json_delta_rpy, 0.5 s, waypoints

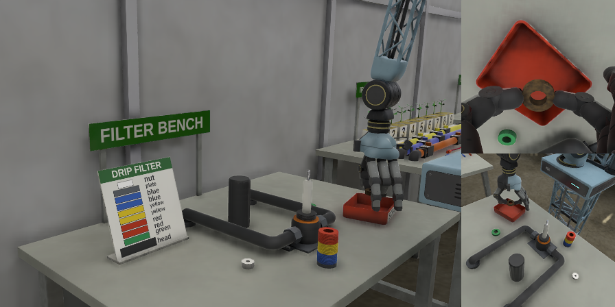R 429 -59 65, 1 0 -100, -80 61 0, 35, tips 0 -30 157, 30 95 177, 0 28 160, -30 94 176. Camera -202 1107 448, 70 -68 -21, -69 -72 1

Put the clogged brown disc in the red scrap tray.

{"arm": {"position": {"x": -2.2, "y": 2.1, "z": -10.0}, "rotation": {"roll": 2.3, "pitch": 3.6, "yaw": 0.1}, "grip": 0.13, "thumb": {"thumb_x": 0.0, "thumb_y": 17.2, "thumb_z": -8.5}, "middle": {"middle_x": 0.0, "middle_y": -30.9, "middle_z": -16.8}, "ring": {"ring_x": 0.0, "ring_y": 0.1, "ring_z": -0.1}}}
